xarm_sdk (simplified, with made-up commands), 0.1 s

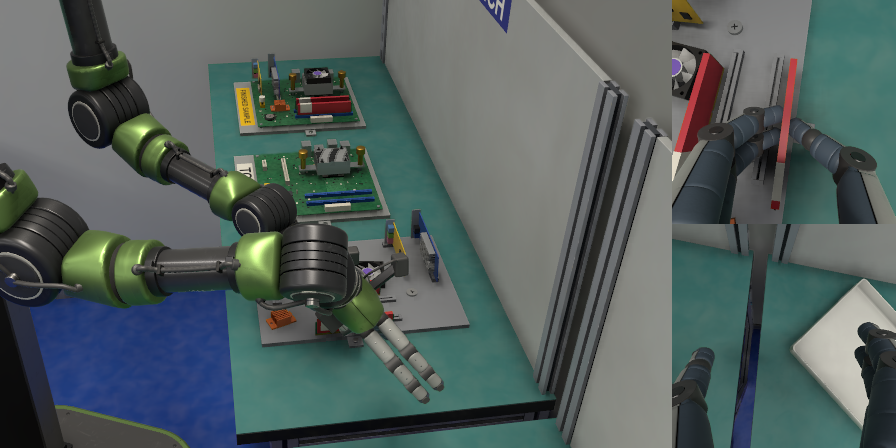R 697 -106 166, 60 13 -79, 52 -82 26, 126, tips 0 -75 146, 12 74 147, -12 74 147. L 579 96 26, 47 35 -81, 49 -87 -9, 2, tips 0 11 145, 12 -8 146, -12 -8 146. Base. Camera 806 -868 920, -21 79 -58, 96 27 2
right.set_servo_cartesian([697.2, -105.7, 166.5, 162.1, -33.6, 42.7])
right.set_gripper_position(850)
right.move_thumb(0.0, -74.9, 145.6)
right.move_index(11.5, 73.6, 146.7)
right.move_middle(-11.5, 73.6, 146.7)
left.set_servo_cartesian([579.2, 95.5, 26.2, -173.6, -35.1, 25.5])
left.set_gripper_position(11)
left.move_thumb(0.0, 11.0, 145.2)
left.move_index(11.5, -7.6, 146.4)
left.move_middle(-11.5, -7.8, 146.5)
base.move(0.0, 0.0, 0.0)

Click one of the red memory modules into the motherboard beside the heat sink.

right.set_servo_cartesian([697.3, -105.7, 166.3, 162.1, -33.5, 42.7])
left.set_servo_cartesian([579.2, 95.8, 34.4, -173.7, -35.2, 25.5])
left.set_gripper_position(0)
left.move_thumb(0.0, -18.0, 126.2)
left.move_index(11.5, 13.4, 134.4)
left.move_middle(-11.5, 13.2, 134.5)
base.move(0.1, 0.2, 0.0)
